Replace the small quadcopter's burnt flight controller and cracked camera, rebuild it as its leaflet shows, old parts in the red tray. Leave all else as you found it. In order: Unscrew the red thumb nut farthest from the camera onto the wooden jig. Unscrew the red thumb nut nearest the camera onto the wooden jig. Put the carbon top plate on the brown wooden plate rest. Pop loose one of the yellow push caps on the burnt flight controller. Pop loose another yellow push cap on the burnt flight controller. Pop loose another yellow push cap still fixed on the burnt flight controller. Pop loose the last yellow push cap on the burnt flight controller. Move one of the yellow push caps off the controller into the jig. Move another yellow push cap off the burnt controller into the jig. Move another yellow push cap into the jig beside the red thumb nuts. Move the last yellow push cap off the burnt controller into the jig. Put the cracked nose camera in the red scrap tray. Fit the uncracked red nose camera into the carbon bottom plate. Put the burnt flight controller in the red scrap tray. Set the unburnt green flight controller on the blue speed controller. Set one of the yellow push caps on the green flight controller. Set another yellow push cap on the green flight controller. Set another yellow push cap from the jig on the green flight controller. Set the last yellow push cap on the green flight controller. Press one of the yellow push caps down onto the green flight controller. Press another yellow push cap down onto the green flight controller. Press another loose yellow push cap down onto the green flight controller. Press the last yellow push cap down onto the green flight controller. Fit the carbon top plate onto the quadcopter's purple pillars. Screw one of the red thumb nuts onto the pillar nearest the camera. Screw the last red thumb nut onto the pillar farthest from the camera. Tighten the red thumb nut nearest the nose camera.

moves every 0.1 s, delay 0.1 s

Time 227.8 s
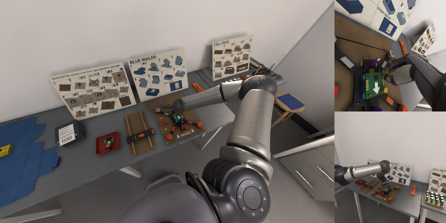C556 R521654351500600500538500592004t513530604i520548605m505546605r492536547e569565307 E478555

R500508499i499495498
R500507499t501510497
R500505499t501509497m500497498
R499504499i499494498
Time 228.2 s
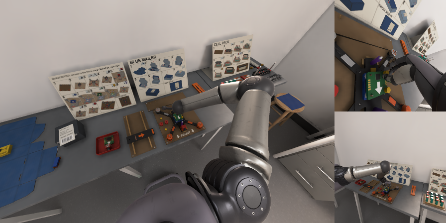C556 R521657351500600500539500592004t513531604i520549605m504546605r492536547e568566308 E478555

Rt501510496i499493497m500496498
Rt501511496
hold
hold
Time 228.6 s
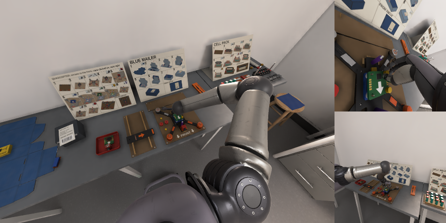C556 R521658351500600500538500592003t513531604i520549604m504547604r492536547e567567308 E478555

Rt500505498i499497499m500498499
Rt500499500i500500501m500499500
Rt500499500i500501500m500502500
Rt500498500i500502500m500503500
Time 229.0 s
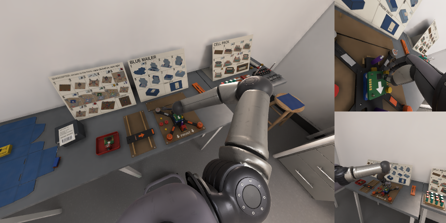C556 R521658351500600500538500592006t513530604i521550605m504547605r492536547e567567308 E478555

Rt500497500i500504499m500504500
Rt500493500i500507500m500508500r500499502
Rr500499504
Ri500503500r500499505
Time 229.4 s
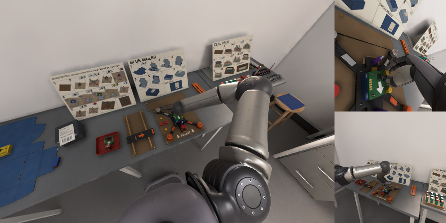C556 R521658351500600500538500592017t513525604i521555605m504554604r492535549e567567308 E478555

Ri499501500m501502500r500499505
Rm501501501r500499504
R500495499t500498501i500501501m501502501
R500487499
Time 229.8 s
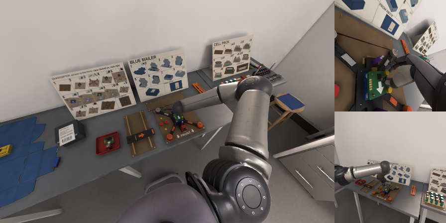C556 R521658351500600500538500592022t513522604i520557605m505557605r492534555e567567308 E478555

R500475499t500499500
R499464500
R499454499e518486486
R499447499
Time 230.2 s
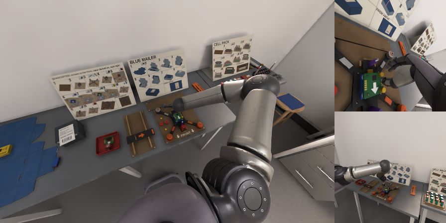C556 R521651351500600501538500592024t513521604i520558606m506558605r492534555e570564306 E478555

R499447499
R499452499
R499464499500500500500
R499478499
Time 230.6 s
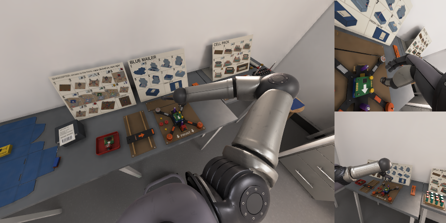C556 R521635351499600501539500592025t513521604i520558606m506558605r492534555e575560302 E478555

hold
hold
hold
hold
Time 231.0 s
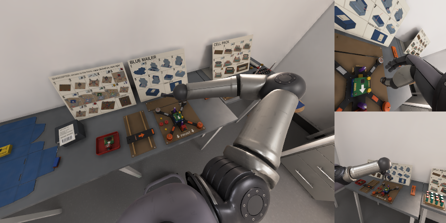C556 R521631351499600500538500592025t513521604i520558606m506558605r492534555e576558300 E478555

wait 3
R500500498499499499500
R500502496497497498500
R499505493493494497500
R499508490490491495500
R498511487486488494500
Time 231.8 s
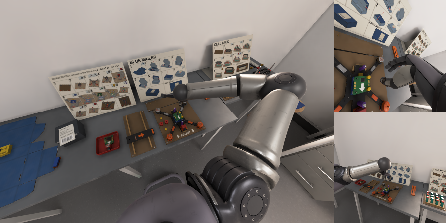C556 R521632350501600498536502593025t513521604i520558606m506558605r492534555e576558300 E478555

R498513484483484493500
R497514481480481493500
R497514479478477494500
R496513477476474495500
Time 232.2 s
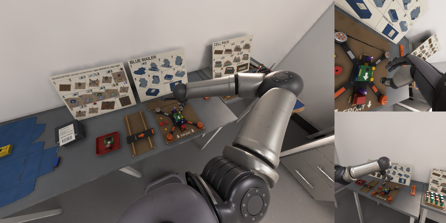C556 R521636345510598482522515596025t513521604i520558606m506558605r492534555e575557301 E478555

R494512476475471497500e492496504
R493511475474469499500e489495505
R491509475474467501500e487494506
R489507476475465504500e488495506
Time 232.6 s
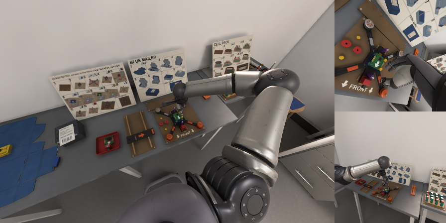C556 R520640338522590462496540592025t513521604i520558606m506558605r492534555e572556303 E478555

R486505478476464508500e488496506
R484503481478463512500e487496506
R482501484481463515500e488496505
R480499488485463518500e487496505
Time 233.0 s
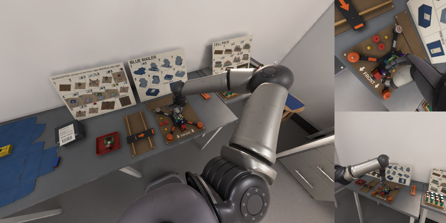C556 R517642330534579450462561570025t513521604i520558606m506558605r492534555e568555305 E478555

R478498493488464521500e487496505
R477497497492466523500e487496505
R475497502496467524500e487496505
R475497506500470525500e486496505
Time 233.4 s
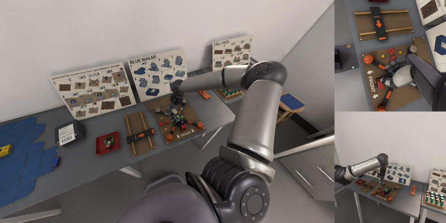C556 R511641327538579452428558538025t513521604i520558606m506558605r492534555e564553306 E478555

R475497510504472525500e488497504
R475496513507474524500e488497504
R476496515510477523500e488498504
R477496518512479521500e488497503
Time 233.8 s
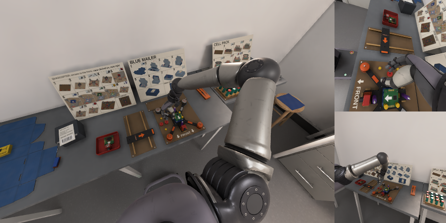C556 R503641330529589464407535513025t513521604i520558606m506558605r492534555e560552308 E478555

R478496519513482519500e489498503
R481495520514484517500e490498503
R483495519514487515500e491498502
R485496518513489513500e493499502
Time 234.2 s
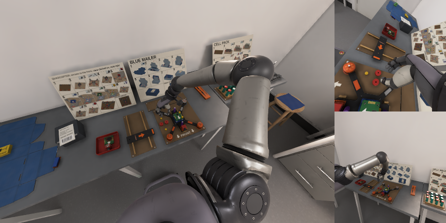C556 R496640336515597480401514495025t513521604i520558606m506558605r492534555e556551309 E478555

R487496516512491510500e493499502
R490497514511493508500e495499501
R492497511509494506500e496499501
R494498508507496504500e497499500
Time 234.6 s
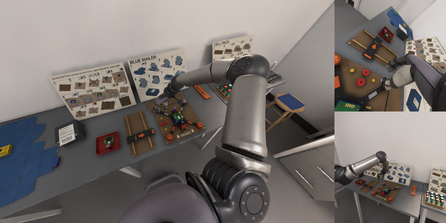C556 R491639342504600494401503486025t513521604i520558606m506558605r492534555e554551309 E478555

hold
hold
hold
hold
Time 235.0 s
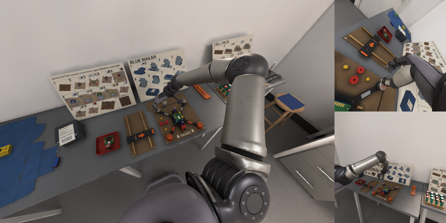C556 R490639345500600500402500482025t513521604i520558606m506558605r492534555e553551309 E478555

hold
R499507499
R499516499
R500528499
R500537499
